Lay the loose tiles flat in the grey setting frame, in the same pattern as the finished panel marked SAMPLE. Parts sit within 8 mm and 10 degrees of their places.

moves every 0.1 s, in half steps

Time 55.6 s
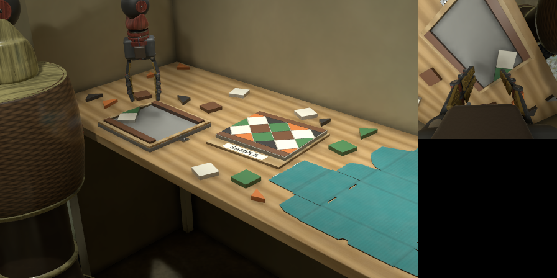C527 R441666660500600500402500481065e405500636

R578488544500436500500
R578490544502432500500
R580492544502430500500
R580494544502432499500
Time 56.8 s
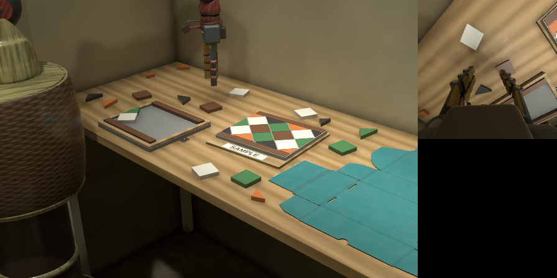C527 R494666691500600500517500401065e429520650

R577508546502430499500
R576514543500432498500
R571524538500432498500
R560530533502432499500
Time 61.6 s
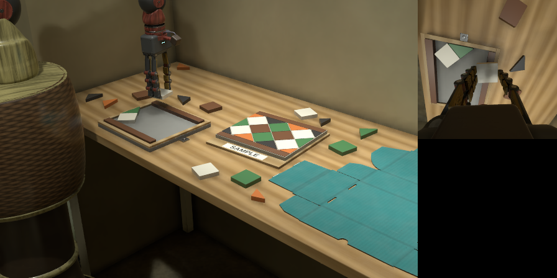C527 R449666669501600500550499587054e409504641

R431518462500438502500
R453526472500440502500
R475528484500444502500
R489520493500462500500
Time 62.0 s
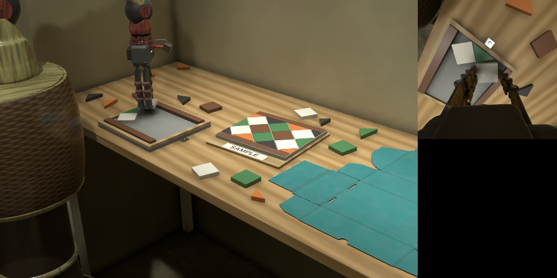C527 R440672664500600500510500600054e408505641

R497510497500478500500
hold
R499498498
hold
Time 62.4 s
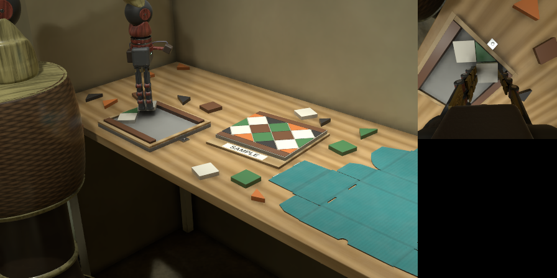C527 R440673664500600500503500600054e408506641

hold
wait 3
R499498496500500498500
R501500496
R500502498
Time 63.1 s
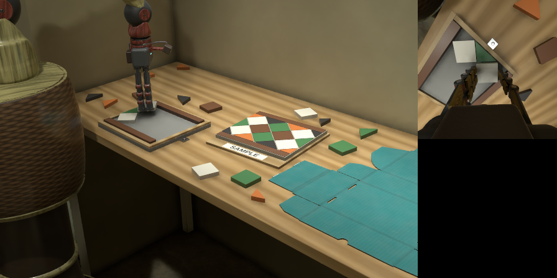C527 R440674664500600500504500600054e408506642

R500504498
R499506498
R499506498
R499504498
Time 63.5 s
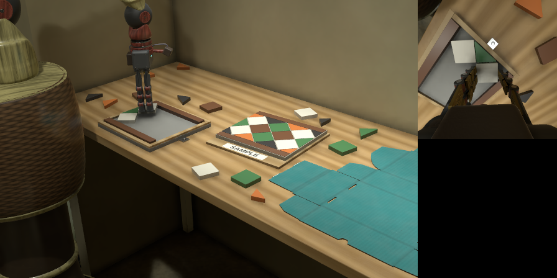C527 R440676664500600500504500600054e410508642

R500504498
R500504498
R499504498
R499502498
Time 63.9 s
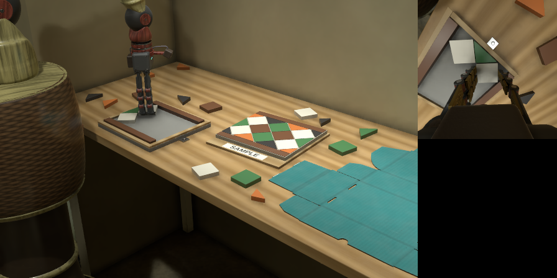C527 R440677664500600500504500600054e410509643

hold
hold
R499498498500500498510
R499498498500500498507
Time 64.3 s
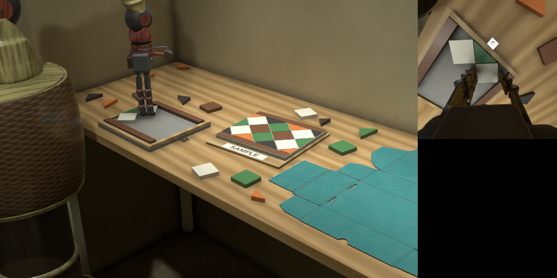C527 R440678664501600500504500600054e410509643

hold
hold
hold
hold
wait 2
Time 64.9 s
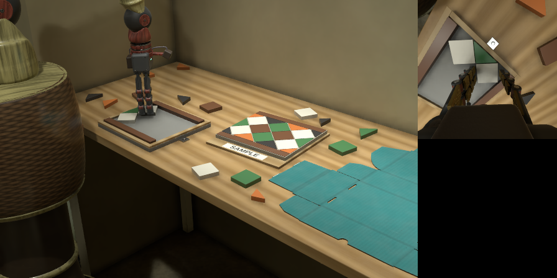C527 R440678664501600500504500600061e410509643

R500488498
R501476496
R508460483
R518452469502500500504
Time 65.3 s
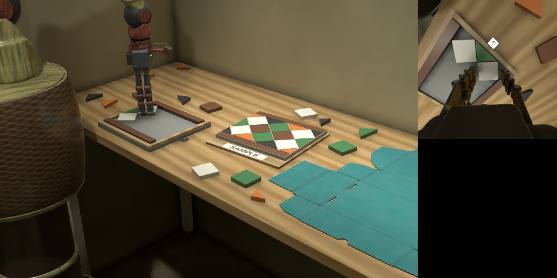C527 R441673663501600500503500600061e408506641

R534454445501508502500
R550464422500516502500
R559474411498530500500
R559484410498546500500
